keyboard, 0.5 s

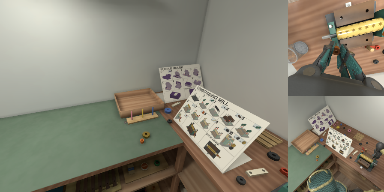R 640 412 74, 0 100 1, 17 0 99, 19. Base. Camera 598, 0 47 88, 100 0 0

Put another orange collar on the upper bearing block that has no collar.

> f12 w1 k1 l1 x8
